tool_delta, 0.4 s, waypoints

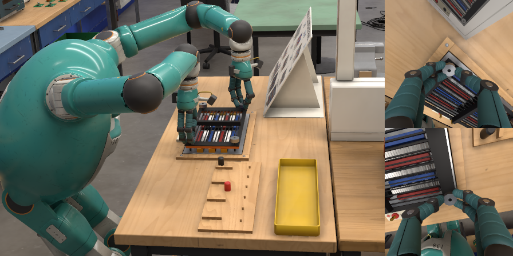R -49 727 1675, -1 100 -3, -30 -3 -95, 14, tips 0 -16 145, 12 15 146, -12 16 147. L 117 725 1919, 0 100 1, 49 1 -87, 14, tips 0 19 144, 12 -14 147, -12 -10 146. Base. Camera 779, -2 39 92, 100 6 0

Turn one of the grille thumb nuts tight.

R502500501500497603486t500518492i500487495m500485494 L501502500499500609486t500485494i500518493m500512494 B500500500
